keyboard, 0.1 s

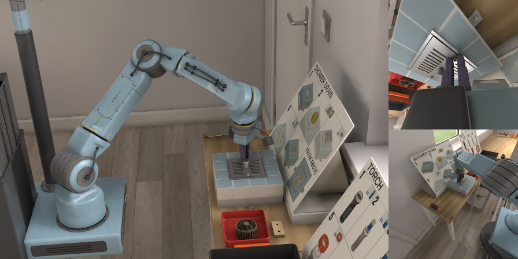R 97 988 1580, 0 100 0, 53 0 85, 7. Base. Camera 1078, -3 49 87, 100 5 0

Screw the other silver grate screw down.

> x7
